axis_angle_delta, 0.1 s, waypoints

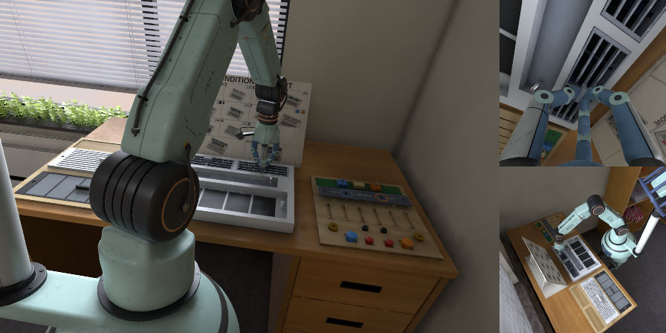R 444 -154 55, -4 -1 -100, 100 -1 -4, 3, tips 0 -12 146, 6 6 144, -5 6 144. Base. Camera -364 -177 562, 84 7 -54, 13 -99 7

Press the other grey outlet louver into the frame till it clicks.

position: 0.0 -0.1 -1.0; gripper: 0.9; thumb: 0.0 2.1 -1.2; index: -1.8 -1.2 -1.5; middle: 1.7 -1.6 -1.5
base: 0.0 0.0 0.0
